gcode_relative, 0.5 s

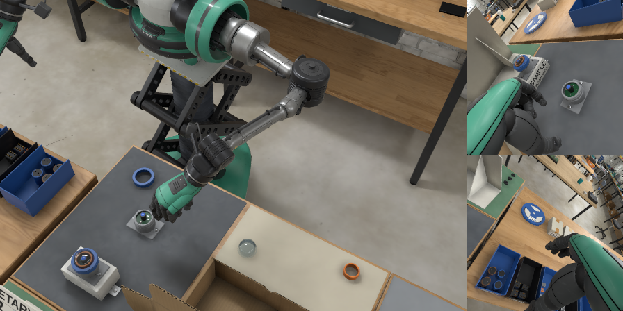R 560 15 1218, 0 0 -100, 100 0 0, 96, tips 15 -12 123, 21 106 124, 4 106 125, -13 107 122, -28 104 102. L 498 429 980, 3 -3 -100, -89 45 -4, 36, tips 15 -11 124, 15 -81 125, 6 -44 73, -10 -39 64, -22 -40 58. Base. Camera 914 952 2017, -48 -39 -78, -63 78 0

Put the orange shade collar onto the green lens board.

T2 G91 G1 X-53.8 Y116.5 Z9.6 A0.7 B1.1 C18.9 S35.7
T2 M100 (thumb) -0.1 -1.3 0.0
T2 M100 (ring) 0.1 -1.0 2.1
T2 M100 (little) 0.8 1.0 0.9
